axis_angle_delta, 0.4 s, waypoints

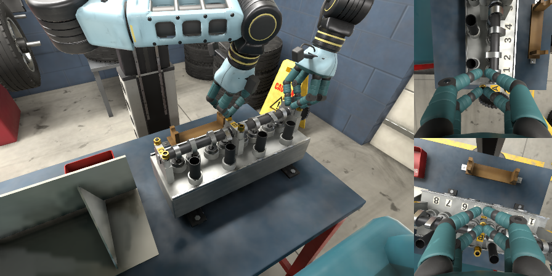R 407 56 196, -28 -7 -96, -22 97 0, 0, tips 19 -10 129, 19 7 129, -19 7 129, -19 -7 129. L 476 225 196, 0 -29 -96, -100 0 -1, 2, tips 19 10 130, 19 -8 129, -19 -8 128, -19 7 129. Base. Camera 796 -202 509, -66 35 -66, 48 88 0

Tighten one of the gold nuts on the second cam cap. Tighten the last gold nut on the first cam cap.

right position: 0.0 0.3 -0.3; rotation: -0.01 0.04 -1.00 12.9; gripper: 0.0; thumb: 0.0 1.1 -0.5; index: 0.0 -1.5 -0.8; middle: 0.0 -1.8 -0.9; ring: 0.0 1.7 -0.9
left position: -0.3 0.1 -0.4; rotation: -0.01 0.04 -1.00 13.0; gripper: 0.0; thumb: 0.0 -1.2 -0.6; index: 0.0 1.7 -0.9; middle: 0.0 1.5 -0.7; ring: 0.0 -1.7 -0.8
base: 0.0 0.0 0.0
